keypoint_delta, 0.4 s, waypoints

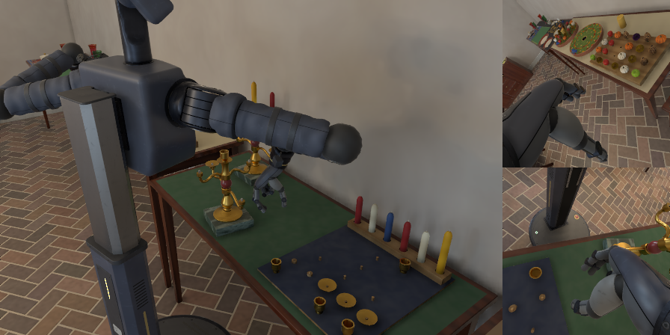R 53 694 1101, 30 94 -15, -93 33 19, 52, tips 15 13 125, 24 80 125, 6 80 125, -10 40 66, -21 39 59. L -642 466 1567, 0 100 0, 19 0 -98, 96, tips 15 12 123, 21 -106 124, 4 -106 125, -13 -107 122, -28 -104 102. Camera 889, -1 45 89, 100 3 0

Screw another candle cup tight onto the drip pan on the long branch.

R517590396471519576477499513t500500500i500500500m500501500l499500500 L500500500
